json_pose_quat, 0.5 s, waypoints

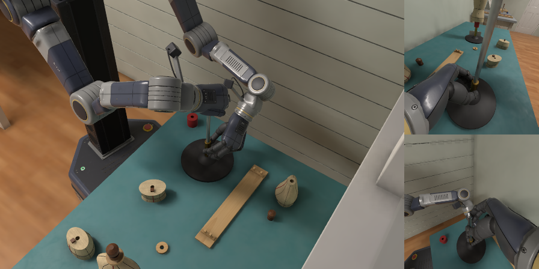R 513 22 270, -49 34 -81, 57 82 0, 12, tips 15 33 124, 24 60 126, 6 61 125, -10 41 66, -22 39 59. L 513 27 60, -46 -49 -74, -73 69 0, 10, tips 16 -34 124, 24 -59 125, 6 -60 124, -10 -43 56, -22 -42 50. Base. Camera 1035 -482 989, -47 44 -77, 67 74 1
{"right": {"position": [0.513, 0.022, 0.270], "rotation": [0.297, -0.284, -0.907, -0.092], "gripper": 0.012, "thumb": [0.015, 0.033, 0.124], "index": [0.024, 0.060, 0.126], "middle": [0.006, 0.061, 0.125], "ring": [-0.010, 0.041, 0.066], "little": [-0.022, 0.039, 0.059]}, "left": {"position": [0.513, 0.027, 0.060], "rotation": [0.331, 0.370, -0.856, 0.142], "gripper": 0.010, "thumb": [0.016, -0.034, 0.124], "index": [0.024, -0.059, 0.125], "middle": [0.006, -0.060, 0.124], "ring": [-0.010, -0.043, 0.056], "little": [-0.022, -0.042, 0.050]}, "base": [0.000, 0.000, 0.000]}

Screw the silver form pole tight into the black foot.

{"right": {"rotation": [0.301, -0.231, -0.922, -0.076], "thumb": [0.014, 0.033, 0.124], "ring": [-0.010, 0.040, 0.066], "little": [-0.021, 0.039, 0.059]}, "left": {"position": [0.514, 0.028, 0.060], "rotation": [0.342, 0.302, -0.882, 0.116], "gripper": 0.000, "thumb": [0.015, -0.051, 0.118], "index": [0.023, -0.052, 0.122], "middle": [0.005, -0.052, 0.122], "ring": [-0.010, -0.043, 0.055], "little": [-0.021, -0.042, 0.050]}}
